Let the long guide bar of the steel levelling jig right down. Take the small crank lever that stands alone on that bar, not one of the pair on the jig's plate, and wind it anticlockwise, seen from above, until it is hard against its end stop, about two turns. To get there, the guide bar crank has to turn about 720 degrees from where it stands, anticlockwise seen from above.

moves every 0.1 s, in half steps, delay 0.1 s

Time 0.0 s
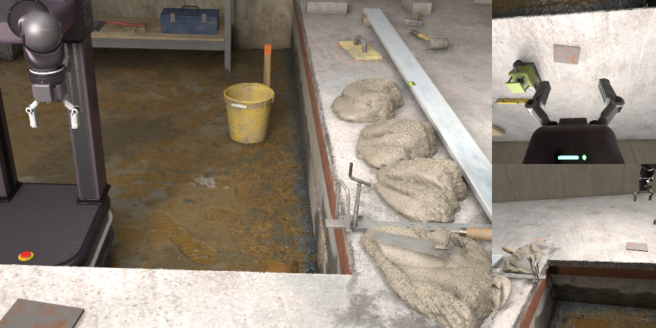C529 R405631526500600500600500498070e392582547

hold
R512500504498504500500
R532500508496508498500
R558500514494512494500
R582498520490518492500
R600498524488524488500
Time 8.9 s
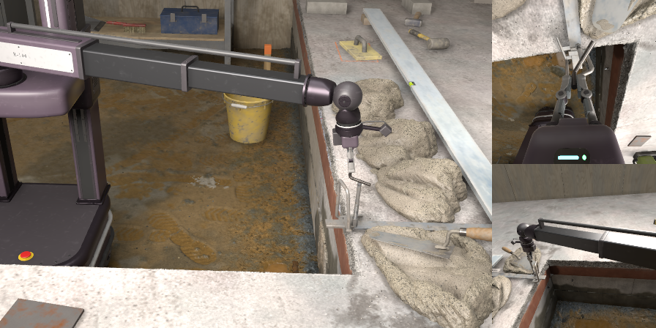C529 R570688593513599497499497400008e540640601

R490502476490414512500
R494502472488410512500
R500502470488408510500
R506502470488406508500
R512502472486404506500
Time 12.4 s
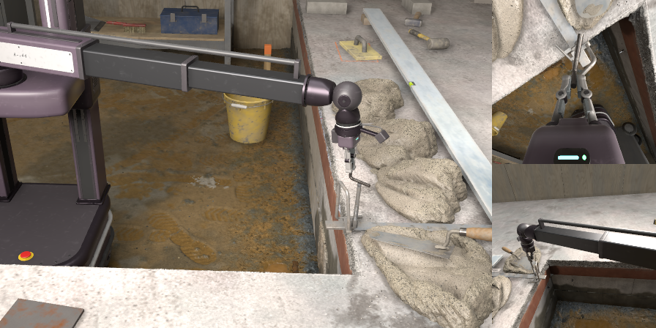C529 R570688593514599495448503414008e540640603

hold
hold
hold
R500500500502502500500
R500500500504528498500
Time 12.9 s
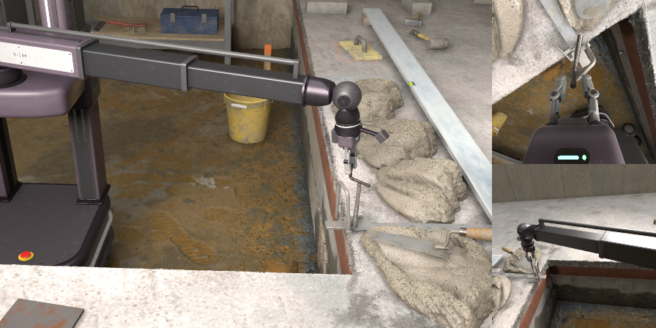C529 R570688593515599495448503414024e540640603

R500500500508560498500
R500500502512580496500
R500500500512588496500
R500500500514592496500
R502500500514594494500
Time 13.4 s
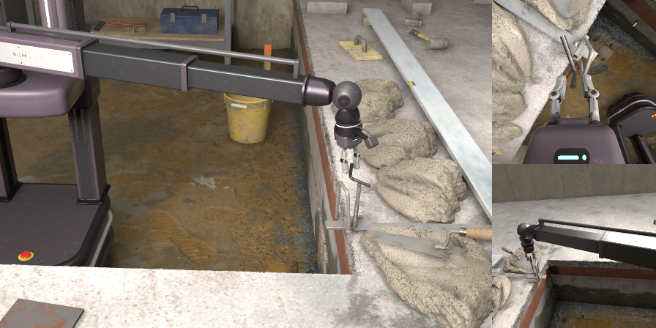C529 R570688593514599495408511462024e540640603

R502500498514596494500
R500500500514594496500
R500500500514592496500
R500500500512592496500
R500500500512594496500
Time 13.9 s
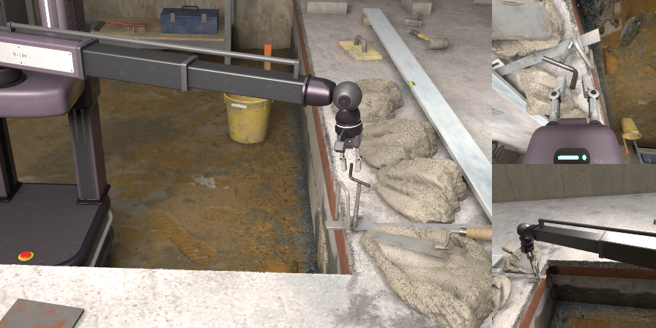C529 R571688593514599495419515556024e540640603

R500500500514596494500
R500500500514594494500
R500500498514594496500
R500500500514596496500
R500500500514598496500
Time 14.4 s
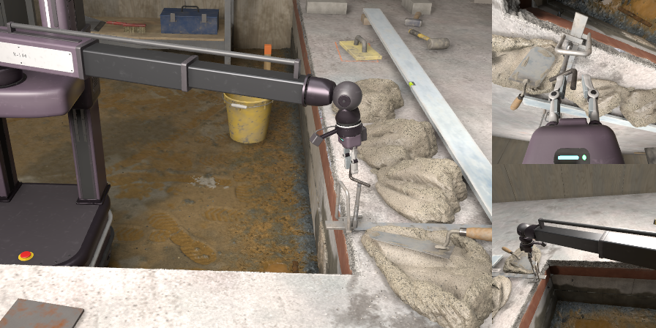C529 R571688593514599495486507599024e540640603

R500500500514596494500
R500500500514594494500
R500500500514596496500
R500500500514596496500
R500500500514596494500
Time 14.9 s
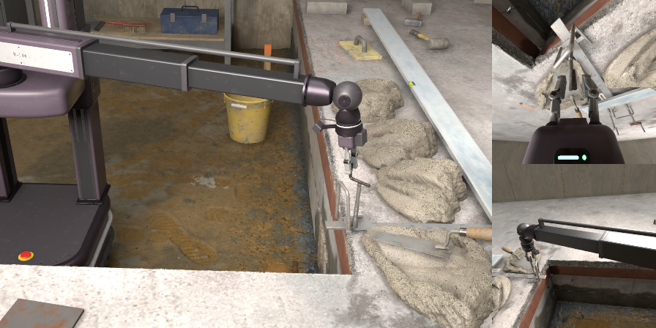C529 R571688593514599495569494572024e540640603

R500500500514596494500
R500500500514596496500
R500500500514596496500
R500500500514596496500
R500500500514596494500
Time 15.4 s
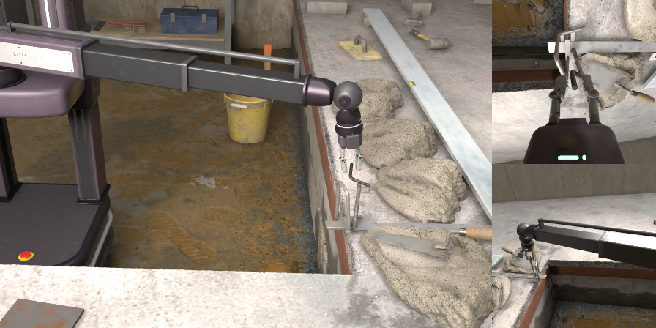C529 R571688593514599495598485489024e540640603

R500500498512596494500
R500500498514596496500
R500500500514594496500
R500500500514594494500
R500500500514596494500
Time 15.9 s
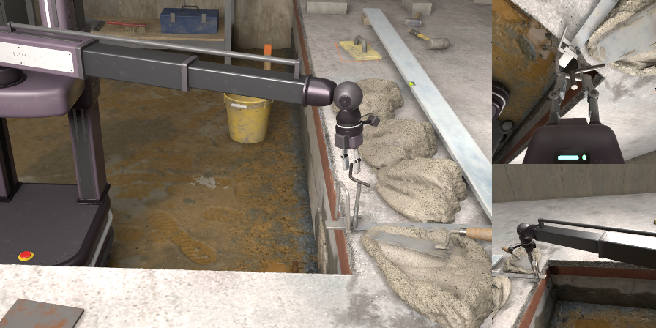C529 R571688593514599495552488415024e540640602

R500500500512592496500
R500500500512582496476
R500500500508554498500
hold
R500500500500504500500
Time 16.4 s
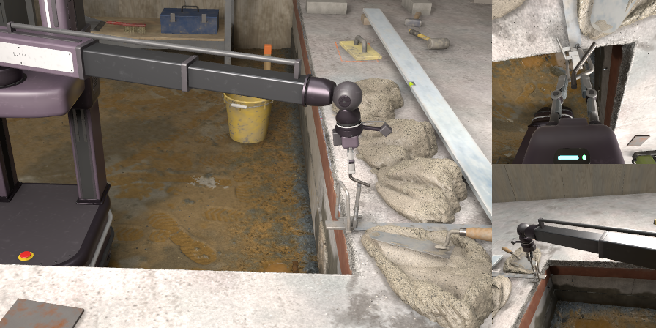C529 R571688593514599495486497401009e540640602

hold
hold
hold
hold
R494502496498476504500
R490502488496450508500
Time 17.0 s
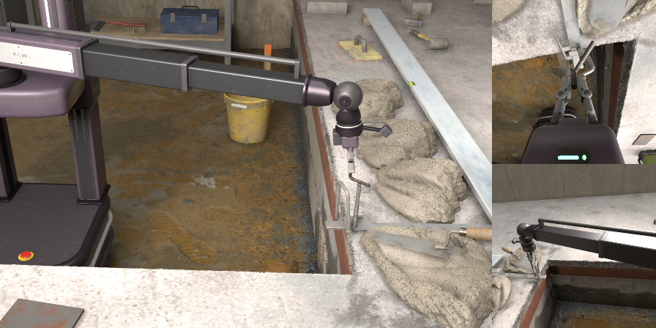C529 R571688593514599496488497401008e540640602

R488502482492430512500
R488502476490416514500
R494502472490408512500
R498502468488406512500
R504502468486406510500
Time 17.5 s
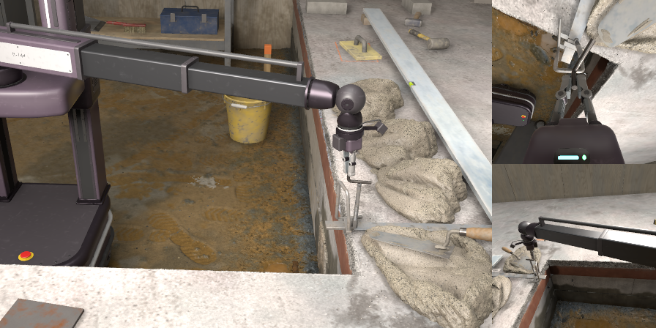C529 R569688587507600498557495418008e543640595

R512502472486404506500
R516502474486404504500
R522500478486404502500
R526500482484404498500
R528498488484404496500
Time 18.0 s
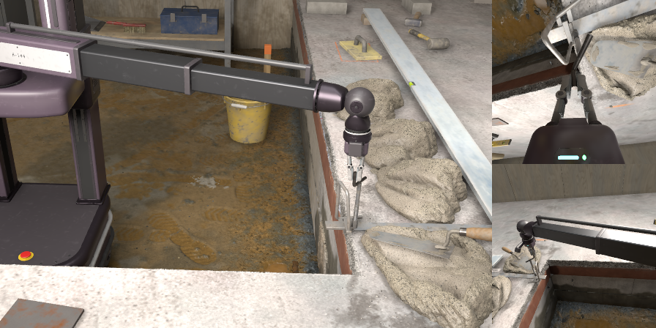C529 R573688581505600492600495493008e547640593

R528496494486404494500
R528496502486404492500
R528494506486406492500
R524492512488406494500
R522492518488406496500
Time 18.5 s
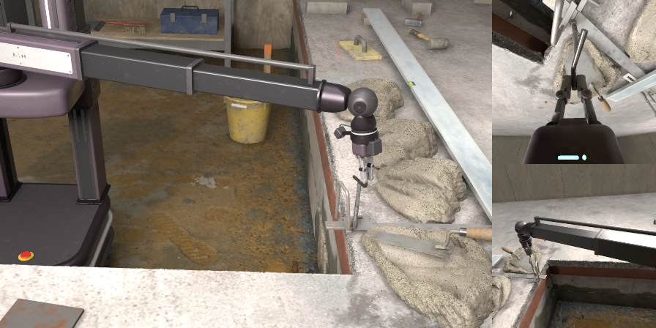C529 R580688581518598488568496574008e548640595

R518494522488406498500
R512498526486408500500
R508498528486408502500
R504498530486408504500
R498498530484408506500
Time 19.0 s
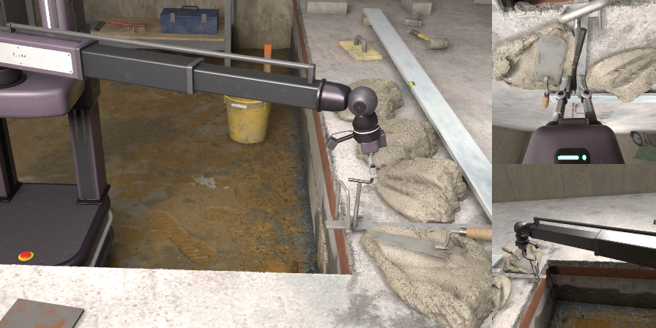C529 R584687587524597498486506599008e549640597

R492502528482408508500
R488502526482406510500
R482500522484406510500
R478502518484406510500
R474504514484406510500
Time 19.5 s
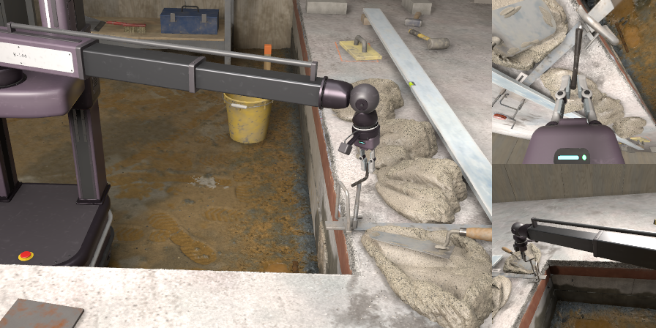C529 R581688594514599503415511551009e550640601

R472504508486406508500
R474504500486406504500
R474504494488406502500
R474502490488408500500
R478502486488414498500
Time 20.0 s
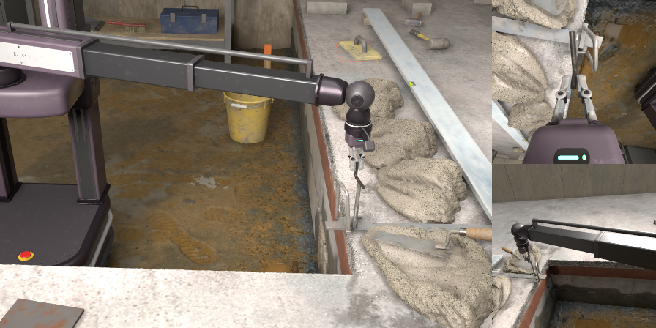C529 R573688595506600498406505465008e546640603

R484500484490424496500
R488500484492440494500
R492500484492454492500
R496498486494466492500
R496498488498478494500
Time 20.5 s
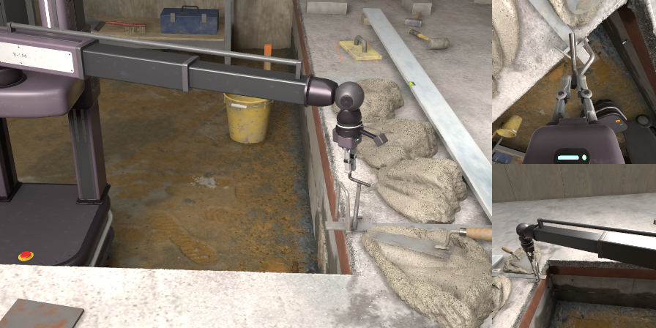C529 R570688592512599495442503419008e540640602

R496498492500490498500
hold
hold
R496498498500502498522
hold
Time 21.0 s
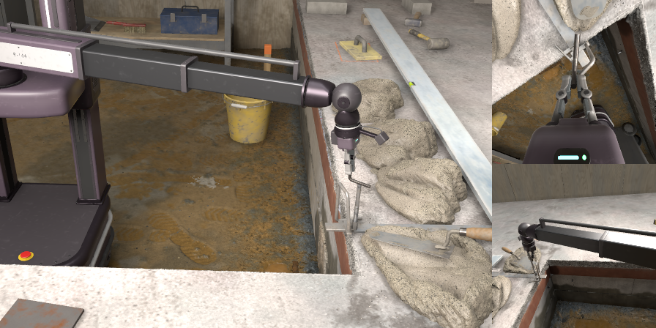C529 R570688591514599495448503415008e539640601

hold
hold
hold
hold
R498500502500500500540
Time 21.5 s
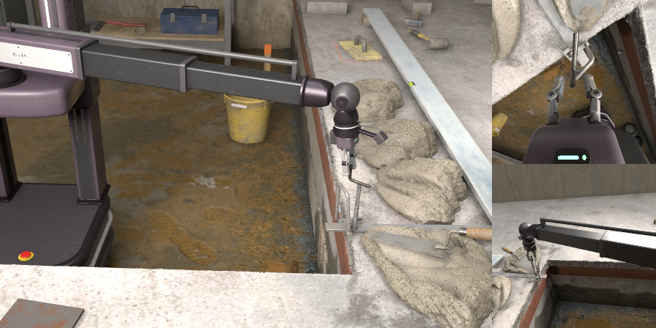C529 R569688591515599495448503415030e539640601

R488500506
R474498516500498498500
R454496528496498492500
R438494538494498484500
R426490546492498478500
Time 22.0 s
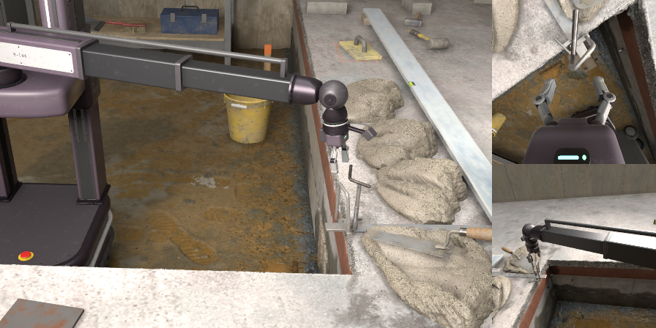C529 R558687598523597492449505414070e526640608

R424488548492498478500
R426490546494498484500
R436494538498498490500
R450498530
R468500520
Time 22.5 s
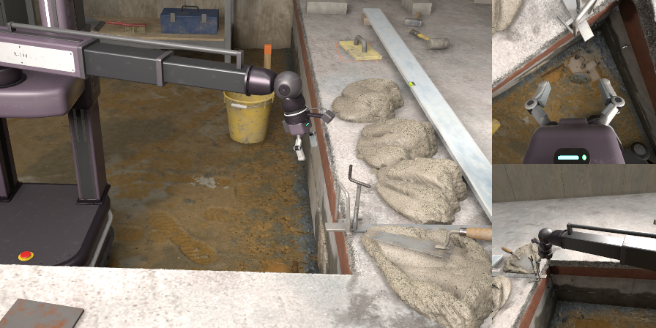C529 R542685608534593489451507413070e502640620

R486500510
hold
hold
hold
hold
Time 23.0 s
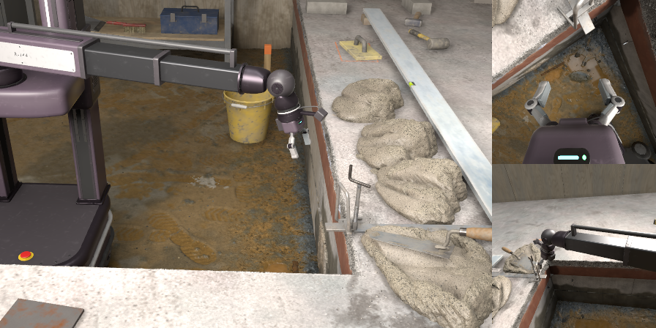C529 R540685609534594489451507413070e500640622

hold
hold
hold
hold
hold
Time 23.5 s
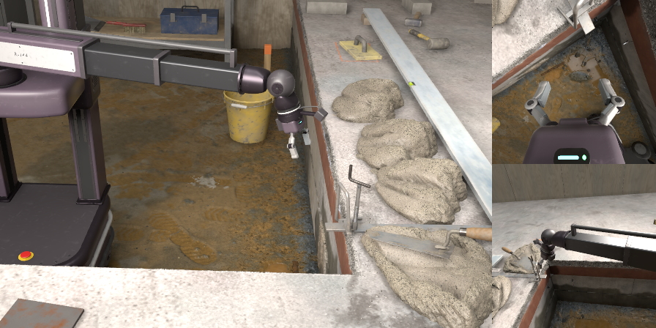C529 R540686609533594489451507413070e500640622

done
